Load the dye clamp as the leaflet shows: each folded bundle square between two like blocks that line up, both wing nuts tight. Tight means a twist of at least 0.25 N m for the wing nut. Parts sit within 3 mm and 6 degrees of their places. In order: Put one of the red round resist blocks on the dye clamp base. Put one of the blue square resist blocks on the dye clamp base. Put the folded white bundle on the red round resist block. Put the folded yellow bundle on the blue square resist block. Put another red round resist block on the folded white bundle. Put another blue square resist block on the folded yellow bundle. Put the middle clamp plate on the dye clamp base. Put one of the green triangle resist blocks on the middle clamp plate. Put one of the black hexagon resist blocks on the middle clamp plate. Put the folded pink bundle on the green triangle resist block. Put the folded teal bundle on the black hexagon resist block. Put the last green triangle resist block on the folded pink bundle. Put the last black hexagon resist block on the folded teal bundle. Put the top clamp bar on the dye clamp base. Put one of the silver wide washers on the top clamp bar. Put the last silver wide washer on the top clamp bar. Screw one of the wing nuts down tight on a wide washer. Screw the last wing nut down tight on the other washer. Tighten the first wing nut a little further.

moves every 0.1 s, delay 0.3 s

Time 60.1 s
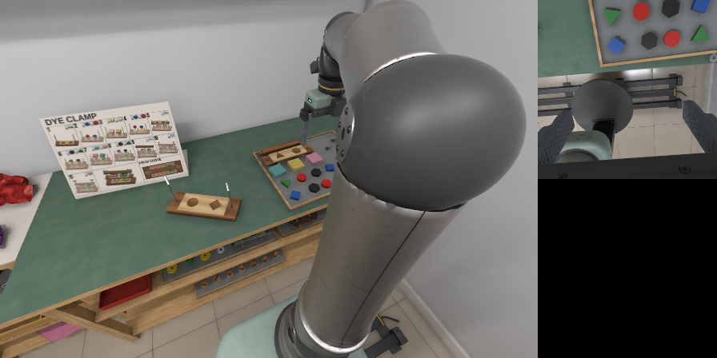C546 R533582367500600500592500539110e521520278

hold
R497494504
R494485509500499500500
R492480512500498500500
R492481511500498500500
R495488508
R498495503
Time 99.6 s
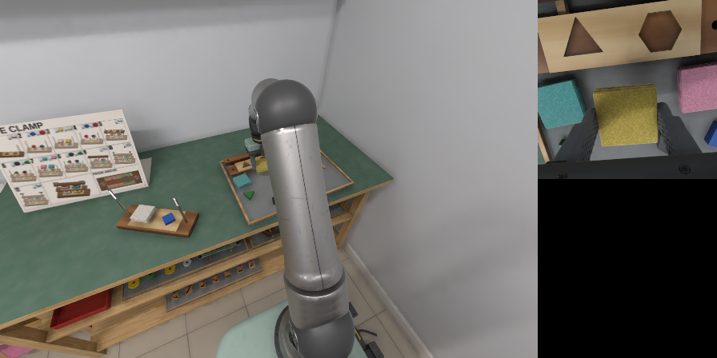C546 R490639404500600500592500539057e503540324

hold
R491496494500497500500
R481491487500493500500
R471485479500489500500
R464483474499487500500
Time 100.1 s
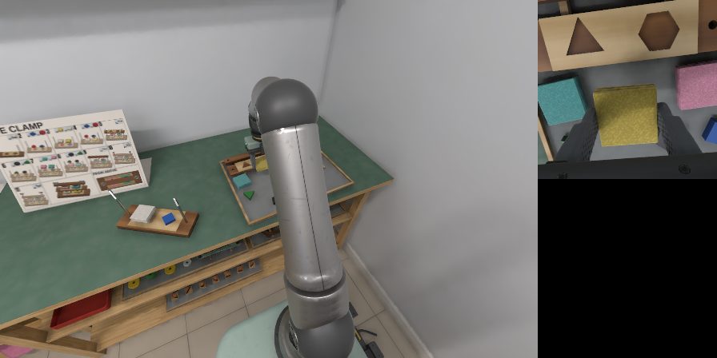C546 R490638404500600500592500539057e503540323

R461481472500485500500
R460480471500484500500
R459480470500485500500
R459481471499485500500
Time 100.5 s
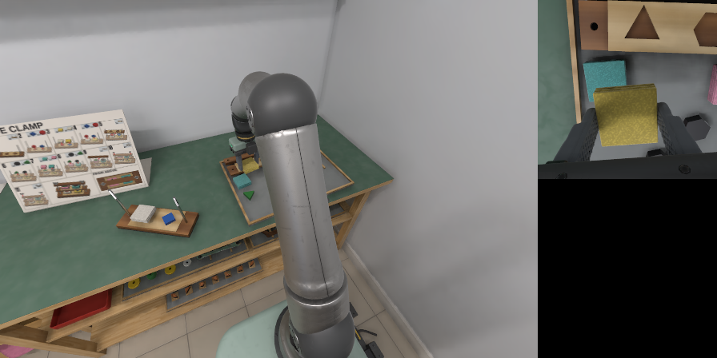C546 R478632396500600500585500552057e501535317

R460480471499485500500
R459480471500485500500
R459481470500484500500
R459482471500484500500
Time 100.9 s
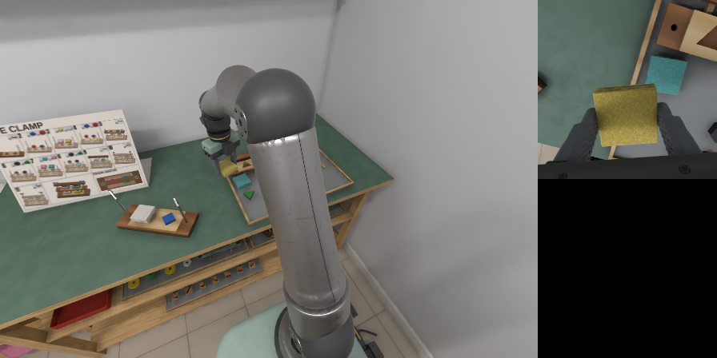C546 R457622381500600500568500573057e498531308

R458485471500484500500
R457489469499484500500
R457494469499484500500
R458499469500484500500
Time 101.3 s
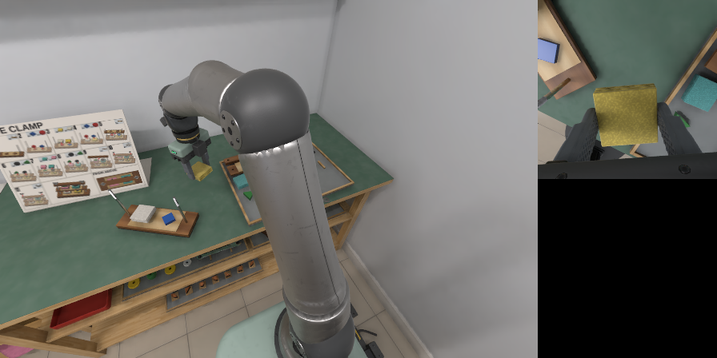C546 R439614368500600500548500588057e495529302

R461509472500485501500e481505497
R467521476500488501500
R478533485500492500500
R490541493
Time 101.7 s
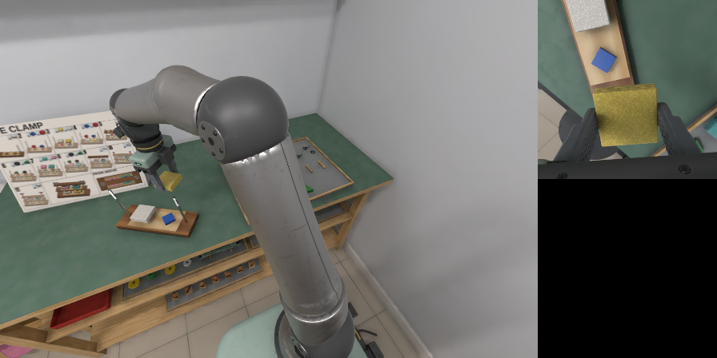C546 R420612354500600500525500597057e489530300

R497544498
R500541500
R501534500
R500523500
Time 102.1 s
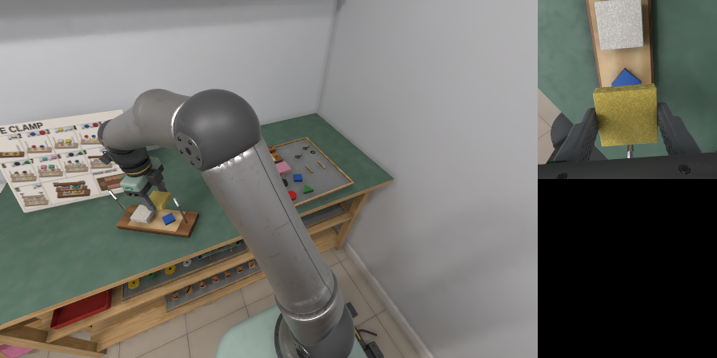C546 R412628349501600500515500599057e481534302

R500512500
hold
hold
hold
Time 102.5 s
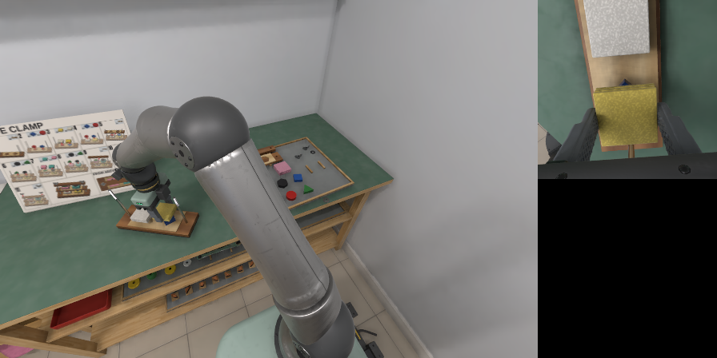C546 R412641349500600500515500599057e477538305

R499506500500499500500
R499512500
R499513500
R500510500
R500506500
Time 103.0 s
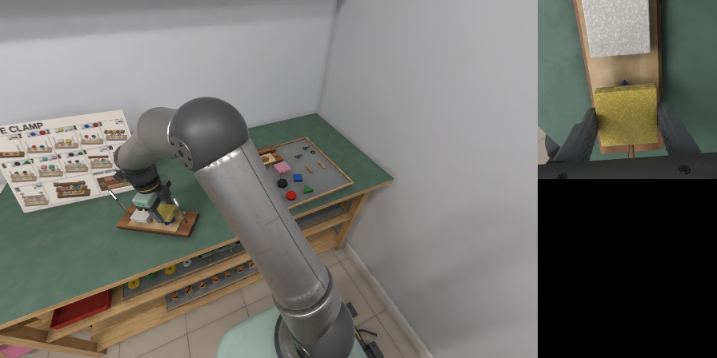C546 R412642349500600500515500599057e477539306

hold
hold
R500500500500500500514
R500500500500500500513
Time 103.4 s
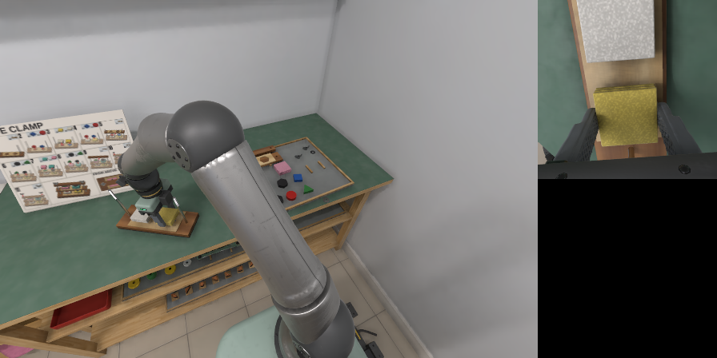C546 R411647349500600500514500599057e475540307

hold
hold
R500498500
R500489500
